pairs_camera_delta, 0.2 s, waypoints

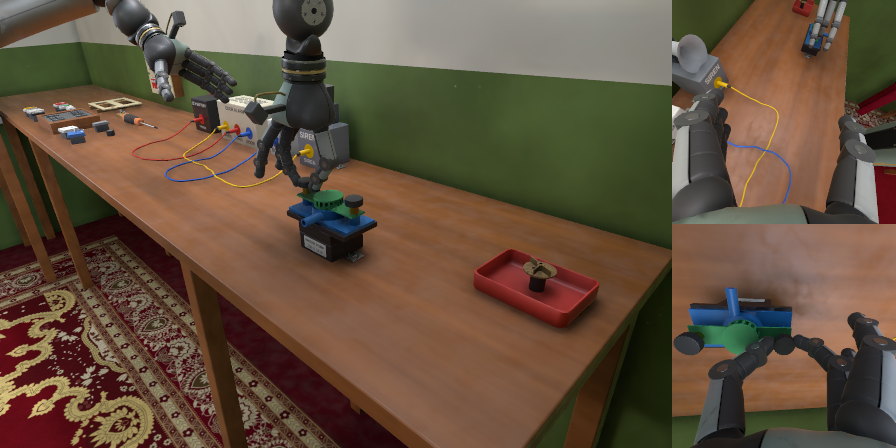R -47 -69 675, -2 87 49, -77 -33 55, 19, tips 0 -19 145, 23 77 145, 0 17 147, -23 78 145. L -277 -268 898, 66 72 -20, -56 31 -77, 126, tips 0 76 145, 23 -74 147, 0 -74 147, -23 -74 147. Base. Camera 335, -5 -90 -44

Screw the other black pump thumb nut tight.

R: position x=+2 y=-3 z=+4 rotation rx=+2.2 ry=+22.7 rz=+11.0 grip=-15 thumb thumb_x=+0 thumb_y=+12 thumb_z=-4 index index_x=+0 index_y=+0 index_z=+0 middle middle_x=+0 middle_y=-19 middle_z=-8 ring ring_x=+0 ring_y=+0 ring_z=+0 | L: position x=+0 y=+0 z=+1 rotation rx=+0.0 ry=+0.0 rz=+0.1 | base forward=+0 left=+0 turn_left=+0.0
